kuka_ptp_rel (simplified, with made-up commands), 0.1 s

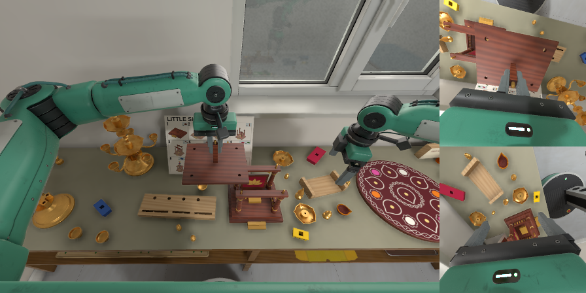R joints -65 110 56 118 93 -77 -31, 486 -378 300, 0 1 -100, -97 24 1, 110. L joints 89 21 -85 106 91 -96 86, 509 12 359, -1 1 -100, -2 100 1, 15. Torso joints 739. Base. Head 0 47. Camera 137 -3 770, 68 0 -73, 0 -100 0

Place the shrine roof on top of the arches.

R: PTP_REL {A1 -0.03, A2 0.10, A3 0.01, A4 -0.06, A5 0.03, A6 0.02, A7 0.03}
L: PTP_REL {A1 -0.03, A2 0.05, A3 0.00, A4 -0.04, A5 -0.01, A6 0.02, A7 -0.09}
L: GRIP(0.0)
SET_base({forward 0.3, left -26.3, turn_left 0.02})
